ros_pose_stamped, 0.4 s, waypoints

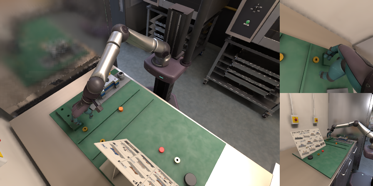R 747 -5 84, -1 0 -100, 94 -34 -1, 46, tips 15 16 124, 23 77 125, 6 77 125, -10 40 66, -21 39 60. Base. Camera 849 449 817, -47 -38 -79, -65 76 2
pose: {position: {x: 0.7469, y: -0.0053, z: 0.0835}, orientation: {x: -0.817, y: -0.576, z: 0.005, w: 0.004}}
gripper: {position: 0.0457}
thumb: {thumb_x: 0.0151, thumb_y: 0.0164, thumb_z: 0.1241}
index: {index_x: 0.0234, index_y: 0.0770, index_z: 0.1253}
middle: {middle_x: 0.0061, middle_y: 0.0773, middle_z: 0.1250}
ring: {ring_x: -0.0101, ring_y: 0.0404, ring_z: 0.0662}
little: {little_x: -0.0215, little_y: 0.0394, little_z: 0.0598}
base: {forward: 0.0000, left: 0.0000, turn_left: 0.000}

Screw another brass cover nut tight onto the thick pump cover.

pose: {position: {x: 0.7763, y: 0.0087, z: 0.0567}, orientation: {x: -0.768, y: -0.641, z: -0.003, w: 0.001}}
gripper: {position: 0.0461}
thumb: {thumb_x: 0.0145, thumb_y: 0.0161, thumb_z: 0.1241}
middle: {middle_x: 0.0062, middle_y: 0.0772, middle_z: 0.1250}
little: {little_x: -0.0212, little_y: 0.0394, little_z: 0.0600}
base: {forward: -0.0001, left: 0.0002, turn_left: 0.000}
